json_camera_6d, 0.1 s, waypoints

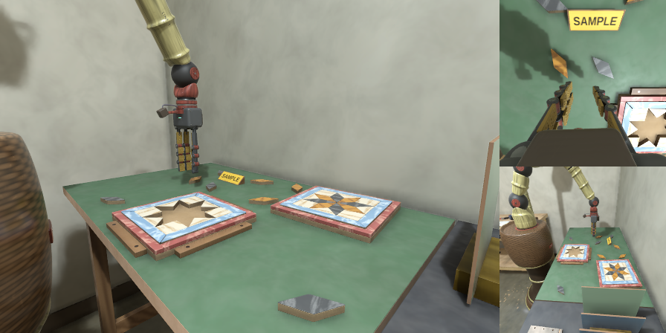R -192 -3 835, 0 98 19, 71 13 -69, 44. Camera 1059, 0 -98 -20
{"arm": {"position": [-0.192, -0.003, 0.835], "rotation": [0.700, -0.139, 0.700, 0.714, 0.133, -0.688], "gripper": 0.044}}

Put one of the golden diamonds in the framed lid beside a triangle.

{"arm": {"position": [-0.191, 0.014, 0.914], "rotation": [0.689, -0.151, 0.708, 0.724, 0.139, -0.675], "gripper": 0.044}}
